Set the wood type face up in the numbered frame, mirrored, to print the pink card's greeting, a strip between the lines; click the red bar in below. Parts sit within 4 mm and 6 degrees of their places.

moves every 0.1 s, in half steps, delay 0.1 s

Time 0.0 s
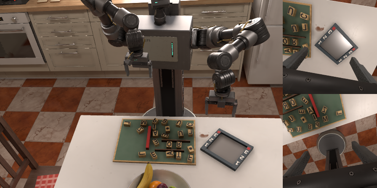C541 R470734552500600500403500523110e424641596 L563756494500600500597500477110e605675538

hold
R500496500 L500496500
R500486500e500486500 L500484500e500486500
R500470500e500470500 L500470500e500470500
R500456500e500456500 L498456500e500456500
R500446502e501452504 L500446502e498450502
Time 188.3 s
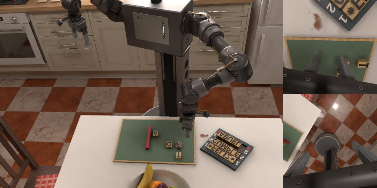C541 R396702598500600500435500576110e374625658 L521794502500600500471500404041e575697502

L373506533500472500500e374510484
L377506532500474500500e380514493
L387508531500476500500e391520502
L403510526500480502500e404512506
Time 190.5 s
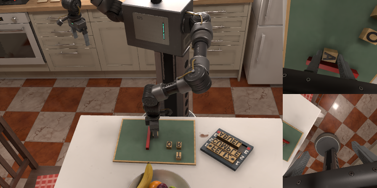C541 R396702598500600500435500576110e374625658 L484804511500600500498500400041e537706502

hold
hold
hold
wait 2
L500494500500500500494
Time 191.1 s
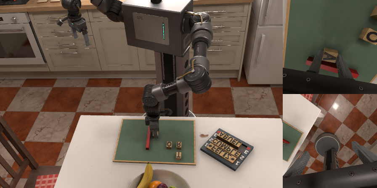C541 R396702598500600500435500576110e374625658 L484804512500600500498500400035e537706502

L500484500
L500474500
L500468500
L504464499
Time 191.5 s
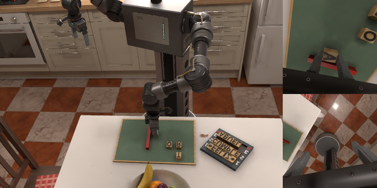C541 R396702598500600500435500576110e374625658 L484799511500600500498500400035e538704502

L510466497500502500500
L527472494500506500500
L549482487500510500500
L573488477500514500500
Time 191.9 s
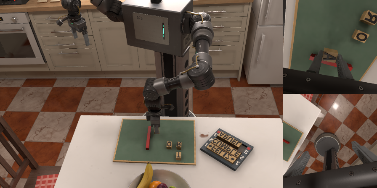C541 R396702598500600500435500576110e374625658 L489793510500600500494500400035e544700500

L597492472500518500500e594482494
L614492467500522500500e613480500
L626492461500526500500e622478506
L632496461502526500500
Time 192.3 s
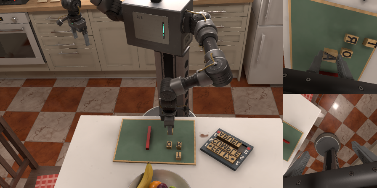C541 R396702598500600500435500576110e374625658 L511792503500600500479500402035e565696500

L634496460502526498500
L636496460500526498500
L636500460500528500500
L636504460500528500500e610488547
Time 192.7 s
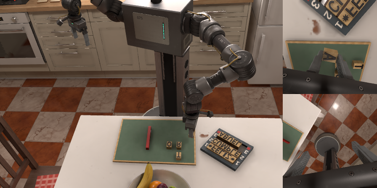C541 R396702598500600500435500576110e374625658 L538791495500600501461501408035e590694506

L636506460500528500500
L635506458498526500500
L634508460498526500500
L630510461500526498500
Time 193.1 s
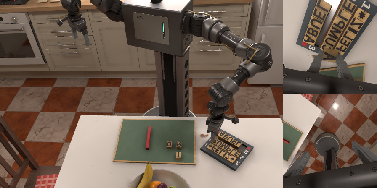C541 R396702598500600500435500576110e374625658 L565793487499600500445500417035e609693516

L622512464500526498500
L607512468500522498500
L587512473498518500500
L562510481498514500500
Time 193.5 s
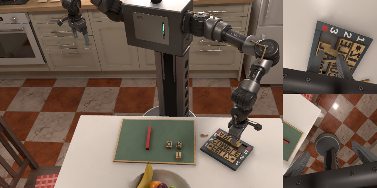C541 R396702598500600500435500576110e374625658 L587795480500600501433500426035e617695523

L539510488
L519508493500504498500
hold
hold
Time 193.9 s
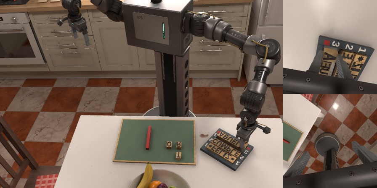C541 R396702598500600500435500576110e374625658 L592797478500600500430500429035e618695523

hold
L500498502
L500500502
L500512502
L498522502e493502495
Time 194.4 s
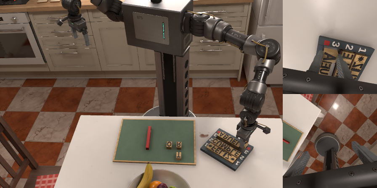C541 R396702598500600500435500576110e374625658 L592797479500600500430500429035e618695523

L496520503e493500497
L496512503e495498497
L497510505e498502500
L498512502
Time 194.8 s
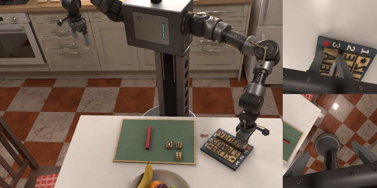C541 R396702598500600500435500576110e374625658 L592801479501600500430501429035e616696522

L500516500
L502516500
L502512502
L502506502
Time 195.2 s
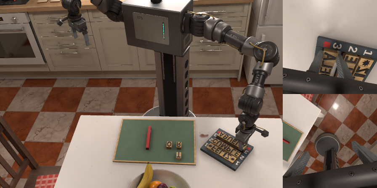C541 R396702598500600500435500576110e374625658 L592804479501600500430501429035e616697522

hold
hold
L500502500
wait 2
L500500500
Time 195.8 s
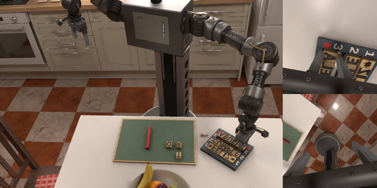C541 R396702598500600500435500576110e374625658 L592804480500600500430500429035e616697522

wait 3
L500500500500500500510
L500500500500500500506
hold
hold
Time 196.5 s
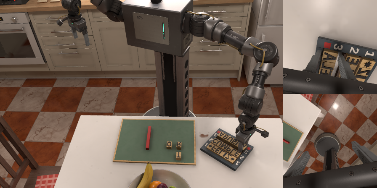C541 R396702598500600500435500576110e374625658 L592804480500600500430500429041e616697522

L500494500
L500484500
L498474500
L490470501500502500500
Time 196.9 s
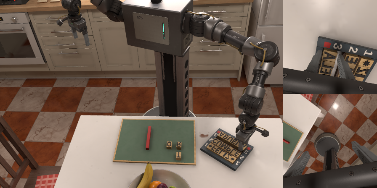C541 R396702598500600500435500576110e374625658 L592802479500600500430500429041e617696522

L476472503500506500500
L456478506500510500500
L435484510500514500500
L413488513500518500500
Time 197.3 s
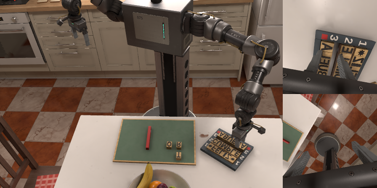C541 R396702598500600500435500576110e374625658 L584797481500600500425500433041e615695521

L393490516500524500500
L379490518502526500500e437494455
L371492519502528500500e424492452
L367492517500530500500e414494450
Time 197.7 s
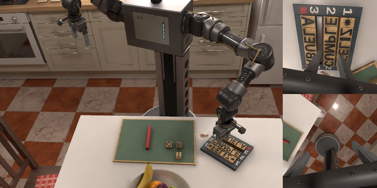C541 R396702598500600500435500576110e374625658 L561795484501600500415501447041e604694513

L367494519500530502500e408496451
L370496521500528502500
L371498519500528500500
L367498519500528500500
